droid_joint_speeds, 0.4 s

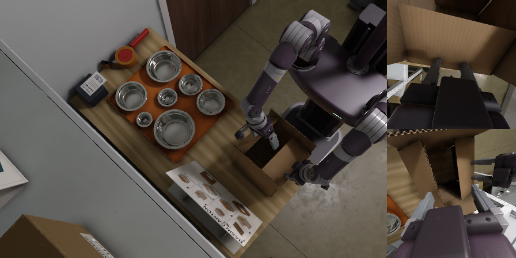R joints -4 9 32 94 -147 -49 -18, 428 -71 1165, -1 41 -91, 2 91 41, 94. L joints -3 23 31 97 -140 -34 57, 427 86 1064, -1 -37 -93, -100 2 0, 50. Torso joints 859. Base. Camera 860 86 2649, -17 -25 -95, -69 72 -7

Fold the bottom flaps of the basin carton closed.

[-0.23, 0.26, 0.17, -0.10, 0.22, 0.33, -0.09, 0.00, 0.00, 0.00, 0.00, 0.00, 0.00, 0.00, 0.00, 0.47, 0.000, 0.000, 0.000, 0.000]
